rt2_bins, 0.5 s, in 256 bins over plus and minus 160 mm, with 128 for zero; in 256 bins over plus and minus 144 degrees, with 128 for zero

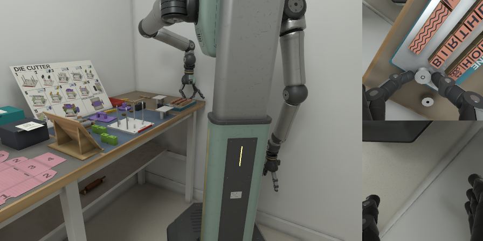R 150 -334 433, 1 -5 -100, 99 11 0, 126, tips 0 -75 145, 23 74 147, 0 74 147, -23 74 147. L 494 108 859, 0 1 -100, 6 100 1, 24, tips 0 22 145, 23 -96 135, 0 -20 146, -23 -93 137. Base. Camera -908 322 1207, 93 -11 -34, -11 -99 2

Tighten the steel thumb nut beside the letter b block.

0 128 128 128 128 128 128 0 128 128 128 128 128 128 128 128 128 128 128 128 128 128 128 128 128 134 242 128 124 127 128 129 128 128 134 126 128 126 126 128 128 128
